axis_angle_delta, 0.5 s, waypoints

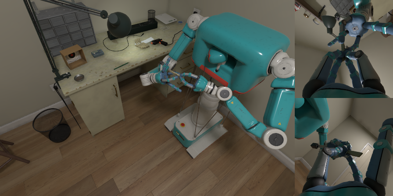R 398 -48 981, -40 76 51, 91 40 11, 17, tips 0 -14 123, 97 0 108, 0 17 124, -96 0 109. L 396 -15 995, 49 -87 10, -4 -14 -99, 3, tips 0 8 122, 5 0 122, 0 -8 123, -4 0 122. Camera 881 372 1540, -37 -52 -77, -82 57 1

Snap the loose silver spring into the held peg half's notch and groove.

right position: 0.8 0.5 0.2; rotation: -0.33 0.61 0.72 7.1; gripper: 0.0; thumb: 0.0 0.1 0.0; index: -0.1 0.0 0.1; middle: 0.0 -1.1 -0.5; ring: 0.0 0.0 -0.1
left position: 0.1 0.1 0.0; rotation: 0.24 -0.37 0.90 0.2; gripper: 0.0; thumb: -0.1 -3.2 -2.9; index: -3.7 -0.3 -3.8; middle: -0.1 4.2 -5.2; ring: 4.0 -0.2 -5.1
